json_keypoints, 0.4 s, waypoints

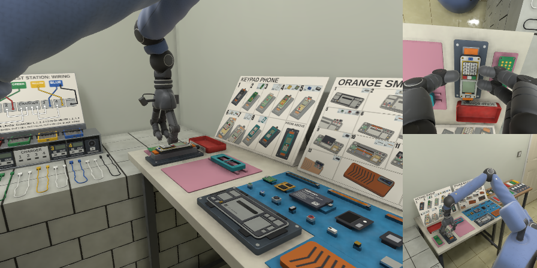R 664 43 68, 0 1 -100, 17 98 1, 35, tips 0 -32 161, 15 26 159, -15 26 159. Base. Camera 209 -686 303, 62 74 -25, 76 -65 -3
{"arm": {"points": [664.0, 41.7, 188.1, 659.0, 15.8, 67.8, 668.7, 70.2, 68.4], "thumb": [0.0, -31.9, 161.2], "index": [15.2, 25.9, 159.5], "middle": [-15.2, 25.6, 159.5]}, "base": [0.0, 0.0, 0.000]}

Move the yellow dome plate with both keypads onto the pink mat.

{"arm": {"points": [664.2, 41.7, 183.4, 659.5, 16.9, 63.2, 668.7, 69.1, 63.7], "thumb": [0.0, -28.5, 158.6], "index": [15.2, 26.8, 160.3], "middle": [-15.2, 27.0, 160.1]}}
